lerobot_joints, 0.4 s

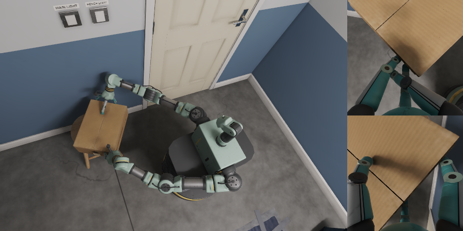R joints 58 53 -11 38 100 -111 121, 564 -614 583, 42 29 -86, -36 -82 -45, 142, tips 0 -82 147, 71 40 147, -71 40 146. L joints 72 -18 -60 38 -134 68 -109, 632 -258 585, 26 -60 -76, -76 -61 22, 29, tips 0 -34 130, 12 -12 155, -16 -7 155. Torso joints 21. Camera 563 160 1931, -30 -35 -89, -91 39 15
{"right_j1.pos": 58.5, "right_j2.pos": 53.3, "right_j3.pos": -11.2, "right_j4.pos": 38.1, "right_j5.pos": 100.4, "right_j6.pos": -110.6, "right_j7.pos": 121.4, "right_grip.pos": 100, "right_thumb_x.pos": 0.0, "right_thumb_y.pos": -81.8, "right_thumb_z.pos": 146.7, "right_index_x.pos": 71.4, "right_index_y.pos": 40.1, "right_index_z.pos": 146.5, "right_middle_x.pos": -70.8, "right_middle_y.pos": 40.1, "right_middle_z.pos": 146.3, "left_j1.pos": 71.8, "left_j2.pos": -17.9, "left_j3.pos": -59.8, "left_j4.pos": 38.4, "left_j5.pos": -134.4, "left_j6.pos": 67.7, "left_j7.pos": -109.1, "left_grip.pos": 21, "left_thumb_x.pos": 0.0, "left_thumb_y.pos": -33.8, "left_thumb_z.pos": 130.0, "left_index_x.pos": 12.3, "left_index_y.pos": -11.7, "left_index_z.pos": 154.9, "left_middle_x.pos": -15.6, "left_middle_y.pos": -7.2, "left_middle_z.pos": 155.0, "t1.pos": 20.9}

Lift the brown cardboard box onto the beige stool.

{"right_j1.pos": 58.3, "right_j2.pos": 52.3, "right_j3.pos": -11.0, "right_j4.pos": 36.3, "right_j5.pos": 100.0, "right_j6.pos": -109.1, "right_j7.pos": 118.7, "right_grip.pos": 93, "right_thumb_x.pos": 0.0, "right_thumb_y.pos": -82.2, "right_thumb_z.pos": 146.2, "right_index_x.pos": 56.4, "right_index_y.pos": 22.1, "right_index_z.pos": 152.5, "right_middle_x.pos": -70.6, "right_middle_y.pos": 36.1, "right_middle_z.pos": 147.3, "left_j1.pos": 71.0, "left_j2.pos": -19.2, "left_j3.pos": -59.4, "left_j4.pos": 36.1, "left_j5.pos": -133.2, "left_j6.pos": 65.7, "left_j7.pos": -110.8, "left_grip.pos": 11, "left_thumb_x.pos": 0.0, "left_thumb_y.pos": -33.9, "left_thumb_z.pos": 130.2, "left_index_x.pos": 23.7, "left_index_y.pos": -4.8, "left_index_z.pos": 155.5, "left_middle_x.pos": -5.1, "left_middle_y.pos": 0.9, "left_middle_z.pos": 151.1, "t1.pos": 21.0}
